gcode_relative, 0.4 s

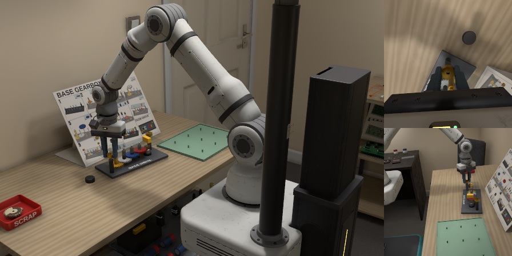R 625 10 847, -1 0 -100, 91 41 -1, 25. Base. Camera -466 941 1511, 57 -73 -37, -79 -61 0

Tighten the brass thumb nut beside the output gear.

G91 G1 X-0.4 Y-0.3 Z-0.1 A-0.2 B-0.6 C-50.5 S0.1
